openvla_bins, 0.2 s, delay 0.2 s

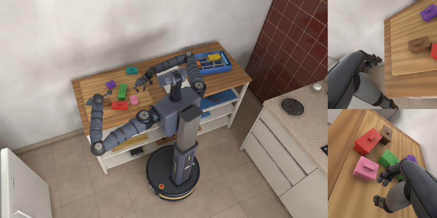R -194 -158 1966, 0 60 80, -99 9 -7, 27, tips 15 26 124, 24 68 125, 6 68 125, -10 40 66, -21 39 60. L -481 -11 1677, -1 61 79, 70 58 -43, 96, tips 15 12 123, 21 -106 124, 4 -106 125, -13 -107 122, -28 -104 102. Base. Camera 1572, 1 -61 -79

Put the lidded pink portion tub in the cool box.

116 139 125 127 123 121 72 128 128 128 128 128 128 128 128 128 128 128 128 128 128 128 128 128 128 128 128 128 255 128 128 128 128 128 128 128 128 128 128 128 128 128 128 128 128 128 128
